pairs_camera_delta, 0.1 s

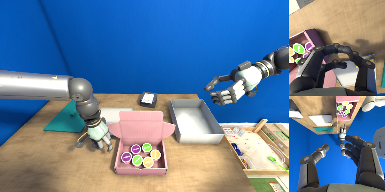R 261 -14 446, -82 46 34, 0 60 -80, 42, tips 0 -31 145, 23 29 147, 0 29 147, -23 29 147. L -200 233 546, 3 85 52, -89 -21 39, 59, tips 0 34 144, 23 18 116, 0 -43 147, -23 19 115. Base. Camera 616, 0 -81 -59

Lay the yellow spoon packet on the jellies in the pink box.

R: position x=+0 y=+0 z=+0 grip=+1 thumb thumb_x=+0 thumb_y=+0 thumb_z=+0 index index_x=+0 index_y=+0 index_z=+0 middle middle_x=+0 middle_y=+0 middle_z=+0 ring ring_x=+0 ring_y=+0 ring_z=+0 | L: position x=-17 y=-7 z=+13 rotation rx=+0.5 ry=+7.7 rz=+5.6 grip=+1 thumb thumb_x=+0 thumb_y=+0 thumb_z=+0 index index_x=+0 index_y=+0 index_z=+0 middle middle_x=+0 middle_y=+0 middle_z=+0 ring ring_x=+0 ring_y=+0 ring_z=+0 | base forward=+0 left=+0 turn_left=+0.0
